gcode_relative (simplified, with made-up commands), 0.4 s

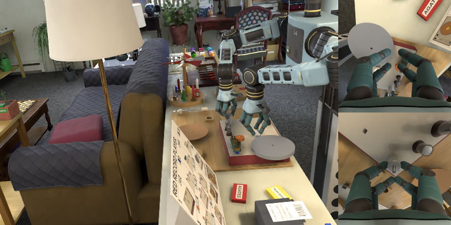R 406 -23 105, 0 0 -100, 70 71 0, 21, tips 19 -19 131, 19 18 130, -19 7 127, -19 -6 126. L 340 277 179, -1 -2 -100, 96 27 -1, 14, tips 18 15 131, 19 -15 131, -19 -15 131, -19 14 131. Base. Camera 589 1355 772, 6 -91 -42, -100 -2 -10

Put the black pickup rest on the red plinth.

T1 G91 G1 X-16.0 Y-2.6 Z0.3 A-0.1 B-0.2 C-51.0 S6.2
T1 M100 (thumb) 0.0 2.0 -0.8
T1 M100 (index) 0.0 -1.1 0.0
T1 M100 (middle) 0.0 -1.0 0.0
T1 M100 (ring) 0.0 1.0 0.3
T2 G91 G1 X0.0 Y0.0 Z0.0 A0.0 B0.0 C0.0 S13.7
